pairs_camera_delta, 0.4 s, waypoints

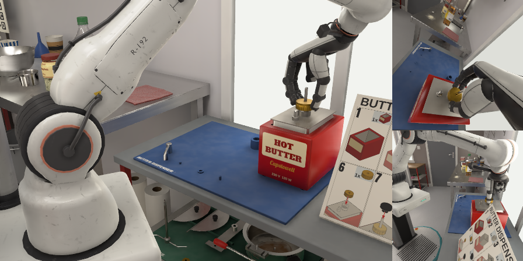R 289 -81 1032, 3 92 39, -51 -32 80, 39, tips 21 34 176, 34 95 178, 9 95 178, -15 61 79, -31 60 72. Base. Camera 552, -3 -92 -39

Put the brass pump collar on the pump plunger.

position x=+0 y=+1 z=-2 rotation rx=+1.1 ry=+35.8 rz=+14.6 grip=-14 thumb thumb_x=+2 thumb_y=+16 thumb_z=-3 index index_x=-2 index_y=-10 index_z=-2 middle middle_x=+0 middle_y=-6 middle_z=-2 ring ring_x=+0 ring_y=+0 ring_z=+0 little little_x=+1 little_y=+0 little_z=+0 | base forward=+0 left=+0 turn_left=+0.0
